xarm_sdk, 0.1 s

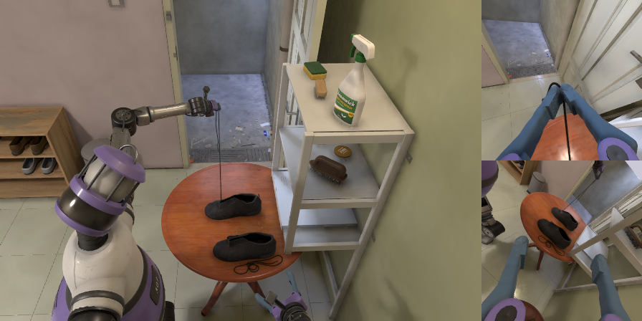R 535 -112 359, -16 89 -43, 87 33 36, 100. L 448 854 370, 47 70 -53, 86 -25 44, 0. Camera 347 -615 1322, 11 74 -66, 99 -14 2
right.set_servo_cartesian([534.8, -111.6, 358.8, 140.0, -55.6, 145.6])
right.set_gripper_position(850)
left.set_servo_cartesian([447.9, 854.3, 370.0, 140.5, -46.8, 104.6])
left.set_gripper_position(0)

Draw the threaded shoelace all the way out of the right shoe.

right.set_servo_cartesian([534.9, -111.8, 358.4, 140.1, -55.6, 145.5])
left.set_servo_cartesian([448.1, 842.5, 403.7, 138.4, -47.5, 106.1])
